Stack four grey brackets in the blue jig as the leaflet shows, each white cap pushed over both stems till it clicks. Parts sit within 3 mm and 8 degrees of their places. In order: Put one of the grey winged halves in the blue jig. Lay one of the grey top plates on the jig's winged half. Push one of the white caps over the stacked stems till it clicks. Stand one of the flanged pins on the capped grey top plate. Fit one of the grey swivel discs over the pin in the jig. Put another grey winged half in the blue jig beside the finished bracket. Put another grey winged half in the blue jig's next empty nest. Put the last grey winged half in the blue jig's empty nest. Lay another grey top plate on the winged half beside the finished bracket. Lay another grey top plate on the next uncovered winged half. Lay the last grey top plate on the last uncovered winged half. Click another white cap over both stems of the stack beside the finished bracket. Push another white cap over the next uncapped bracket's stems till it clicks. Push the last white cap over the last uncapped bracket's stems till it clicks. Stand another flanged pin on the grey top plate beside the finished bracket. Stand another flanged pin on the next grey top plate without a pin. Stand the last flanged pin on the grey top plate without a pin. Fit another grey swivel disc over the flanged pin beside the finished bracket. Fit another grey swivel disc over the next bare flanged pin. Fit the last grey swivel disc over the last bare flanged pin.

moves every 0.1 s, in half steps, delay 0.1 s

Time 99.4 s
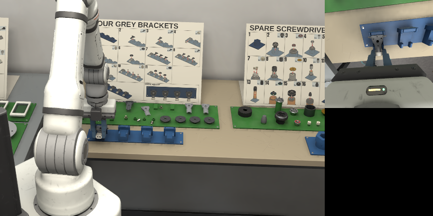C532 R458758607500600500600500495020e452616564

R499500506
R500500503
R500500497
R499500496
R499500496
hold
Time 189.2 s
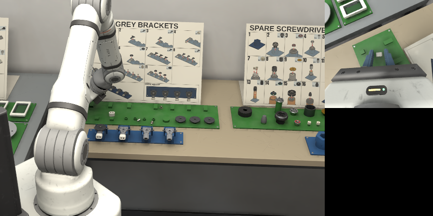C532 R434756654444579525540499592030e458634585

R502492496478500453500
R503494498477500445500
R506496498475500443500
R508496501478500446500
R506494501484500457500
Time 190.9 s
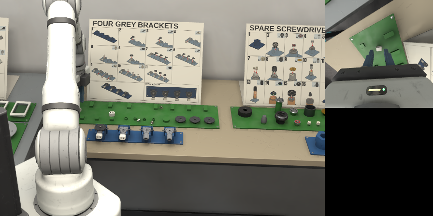C532 R435757654500600501539499592030e440634586

R500530500500498500500
R500518500
R500508500
hold
hold
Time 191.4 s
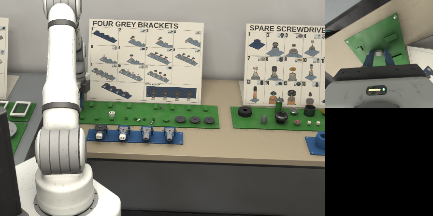C532 R435763654500600501537500593030e440637589

R500500500500500500482
hold
hold
hold
hold
hold
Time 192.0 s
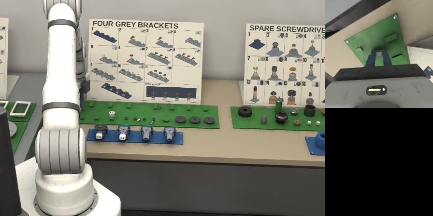C532 R435763654500600501537500593020e440637589

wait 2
R500488500
R502476499
R508464491500504500500
R519456482500508500500
R534454468500516500500
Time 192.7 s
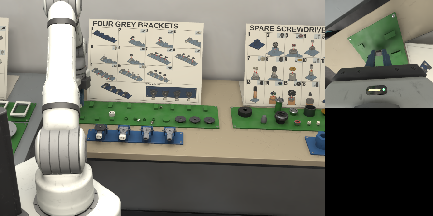C532 R438754652500600501541499591020e441632584

R546458458500520500500
R546470458500522500500
R543482461499522498500
R548492457499528498500
R557496447500538500500
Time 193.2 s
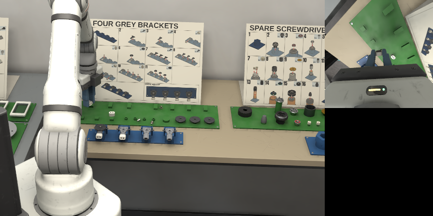C532 R450749640500600501562499579020e447623575

R573498435500548500500
R583500424500554500500
R591500418500556500500
R592498417500556500500
R588500421497554500500
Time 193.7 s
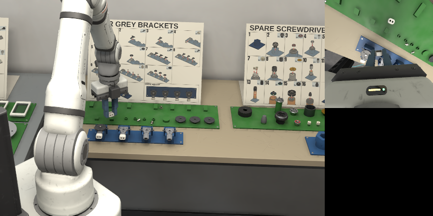C532 R471749621500600502590499544020e458616564

R578500428497550500500
R564502442499544498500
R552502453499536498500
R548510457499528498500
R549516456500522500500
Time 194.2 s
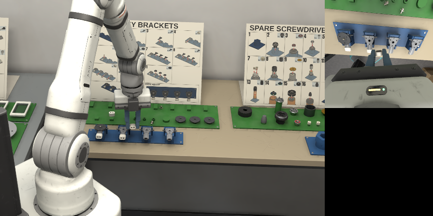C532 R488750606500600501600500508020e466614557

R546520458500518500500
R538524467500516500500
R523530484499510498500
R511532501
R502522509
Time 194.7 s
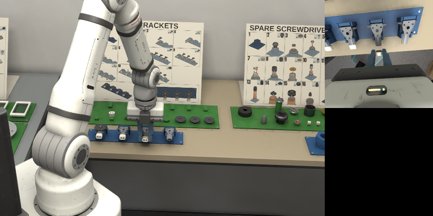C532 R496757600500600500600500496020e473617559

R499508511
R499500506
R500500503
hold
hold
hold
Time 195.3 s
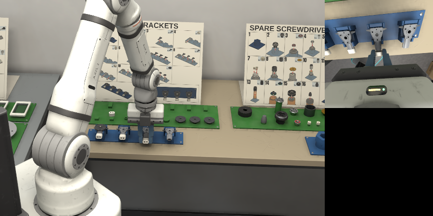C532 R496758601501600501600499496020e473618561

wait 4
R499500506
R500500510
R500500513
R501498512
R502498509
hold
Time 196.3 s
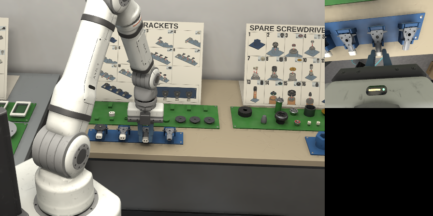C532 R496758603501600500600499496020e473619562

hold
hold
R498500504
R500500510
R500500513
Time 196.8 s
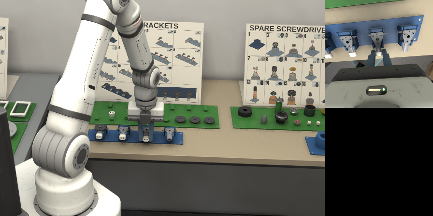C532 R496758605501600501600499496020e473619562

R501500512
hold
R501500507
R501500504
R500500500503500500500
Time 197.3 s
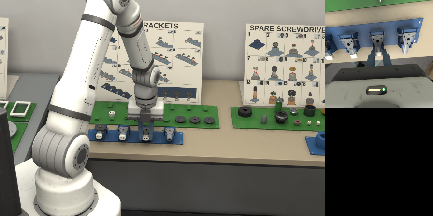C532 R496758605500600500600500496020e473619563

R500500497
R501500494
hold
R500500497
hold
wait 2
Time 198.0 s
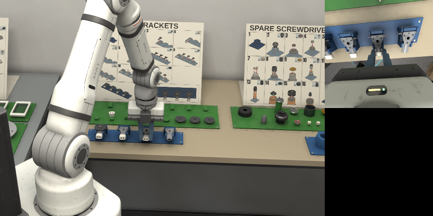C532 R496758605500600501600500496020e473619562

hold
hold
R500500500
R501500502500502500510
R500500503500500500509
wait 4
R500490500
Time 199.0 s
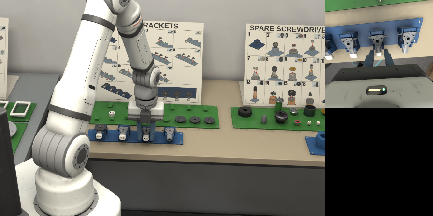C532 R496758605500600501600500496029e473619562

R500478500
R495468507497500500500
R489466519494500499500
R476474537490498497500
R464486554486496498500
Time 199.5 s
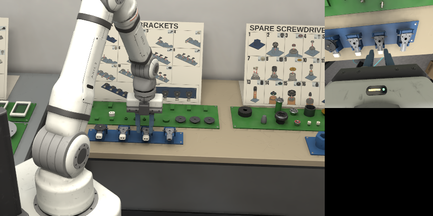C532 R494751609501600497600499497029e469617561

R456494568479494499500
R451498574473492498500
R448498577470492498500
R449498574472492500500
R459500561477492500500
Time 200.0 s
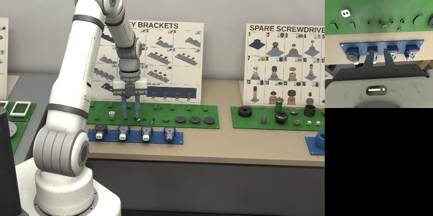C532 R480750630503596472600498505029e462628578

R469502548482494499500
R479500532489498499500
R485500522493498501500
R481500525490496500500
R474504538484496500500
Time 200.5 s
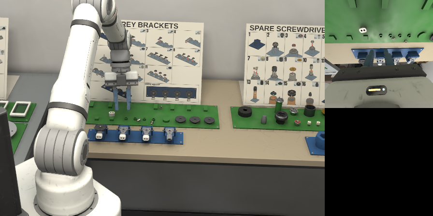C532 R474750638505593462600498508029e459637588

R467512552483496501500
R461514557483496501500
R466514550486496501500
R473514537490496500500
R486508521494498499500
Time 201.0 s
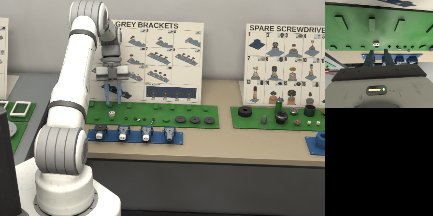C532 R466753651506586450599500512029e454654600

R491504512497500500500
R495502507
hold
hold
R500500500
hold
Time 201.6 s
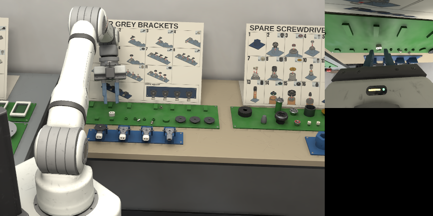C532 R465754652506586449599500512029e454657602

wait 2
R501510494
R502520486498498501500
R502528480
R502530480
R500526484
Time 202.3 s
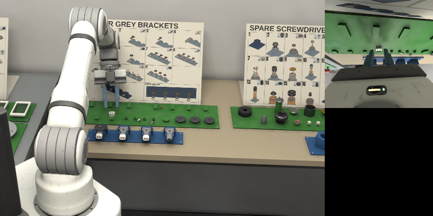C532 R465759649506585448599501513029e454657602

R501518489
R501508494
hold
hold
R500500500501500502483
hold
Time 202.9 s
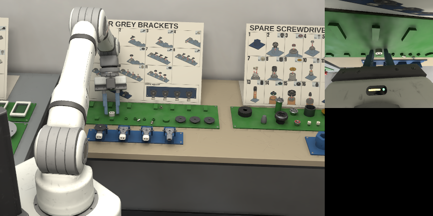C532 R465762647506585448599501513029e454657602

hold
hold
hold
hold
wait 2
R500488500
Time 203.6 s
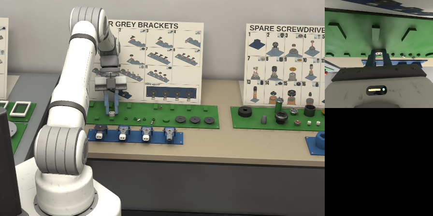C532 R465762647506586449599501513020e455657602

R499480498502498499500
R499482498512494503500
R499490498529488510500
R500496503551478523500
R497500505569470529500
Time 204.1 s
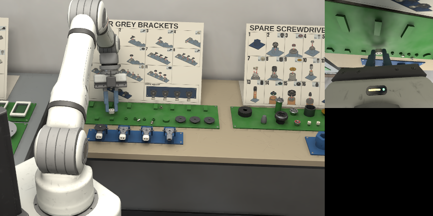C532 R465759648502595468597506523020e455645594

R497500505568470528500
R495498504559476523500
R495498507552478520500
R495496504548480518500
R497498505541482516500
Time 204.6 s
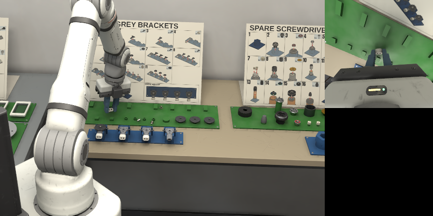C532 R464759649482596522587505549020e461629580

R497498505537484514500
R497498505534486514500
R497498502530488512500
R497508500522490508500
R499514498514494504500
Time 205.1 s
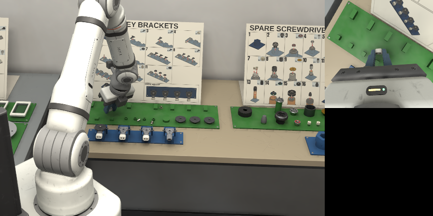C532 R463759649470586541581500559020e466629578

R499514498
R500510500
R500506500
hold
hold
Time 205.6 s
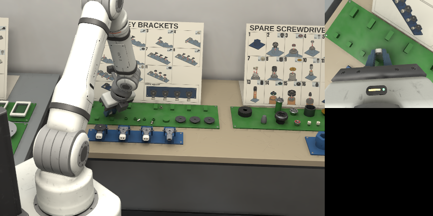C532 R463762649469585543580499559020e467631580

R500500500500500500510
hold
hold
hold
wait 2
R500490500
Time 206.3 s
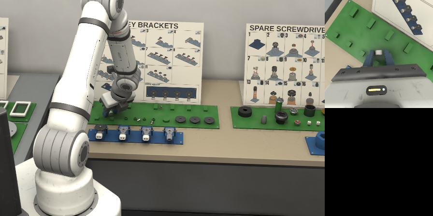C532 R463762649469585543580499559030e467631580

R500480500
R498472501499500498500
R498472501495500497500
R497480500487498490500
R500490497476498483500
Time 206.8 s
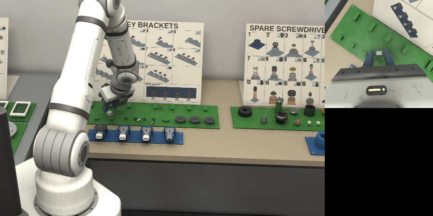C532 R463756649472588539580499560030e465627576

R500494497470498478500
R503494498467500475500
R505496496466500473500
R505496496466500473500
R506496498471500477500
